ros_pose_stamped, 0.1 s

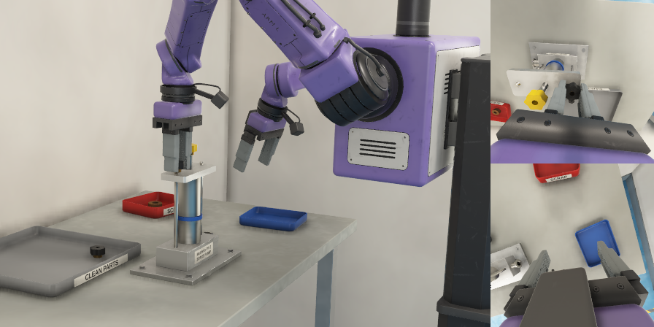R 467 -174 983, 35 -3 -94, -10 -100 0, 94. L 443 184 1038, 1 0 -100, 6 100 0, 26. Base. Camera -411 1482 1348, 47 -86 -19, -88 -48 3
right_pose: {position: {x: 0.4672, y: -0.1740, z: 0.9825}, orientation: {x: 0.983, y: -0.047, z: 0.177, w: 0.009}}
right_gripper: {position: 0.0939}
left_pose: {position: {x: 0.4426, y: 0.1837, z: 1.0379}, orientation: {x: 0.030, y: 1.000, z: 0.001, w: 0.004}}
left_gripper: {position: 0.0262}
base: {forward: 0.0000, left: 0.0000, turn_left: 0.000}

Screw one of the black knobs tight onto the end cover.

right_pose: {position: {x: 0.4669, y: -0.1741, z: 0.9826}, orientation: {x: 0.983, y: -0.047, z: 0.177, w: 0.009}}
left_pose: {position: {x: 0.4419, y: 0.1838, z: 1.0358}, orientation: {x: 0.344, y: 0.939, z: 0.000, w: 0.000}}
left_gripper: {position: 0.0000}
